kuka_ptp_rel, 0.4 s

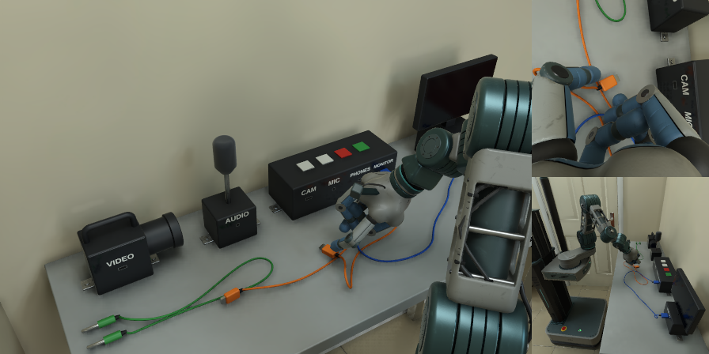R joints -49 92 21 120 -43 30 28, 547 55 63, 41 43 -80, 71 -71 -1, 28, tips 0 -49 158, -16 0 129, 0 -2 148, 22 0 97. Torso joints 512. Base. Camera -98 526 785, 72 -34 -60, -44 -90 -2

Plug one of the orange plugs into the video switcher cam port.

PTP_REL {A1 4.04, A2 -2.22, A3 2.79, A4 -0.23, A5 -3.02, A6 1.02, A7 12.73}
GRIP(25.3)
